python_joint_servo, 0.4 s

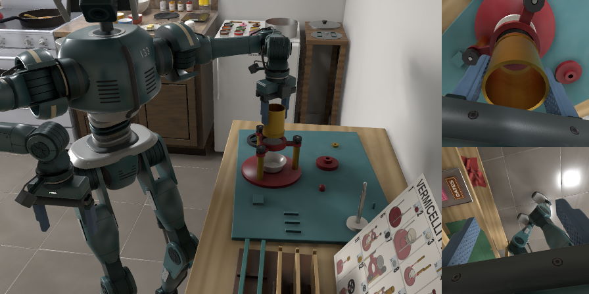R joints 109 68 -109 115 -85 86 -88, 404 -312 1013, 0 -1 -100, -72 -69 1, 96. L joints 80 76 -66 120 -85 103 39, 366 338 1055, 0 0 -100, 9 100 0, 62. Torso joints 427. Base. Camera 1151 -480 1608, -68 53 -50, 62 78 -1
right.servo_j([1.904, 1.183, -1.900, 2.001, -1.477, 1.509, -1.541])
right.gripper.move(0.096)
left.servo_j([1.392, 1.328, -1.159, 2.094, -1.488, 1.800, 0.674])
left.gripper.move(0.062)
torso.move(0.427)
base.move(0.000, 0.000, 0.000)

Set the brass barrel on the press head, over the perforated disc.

right.servo_j([1.904, 1.184, -1.901, 2.001, -1.477, 1.509, -1.542])
left.servo_j([1.353, 1.334, -1.177, 2.102, -1.514, 1.757, 0.671])
left.gripper.move(0.052)
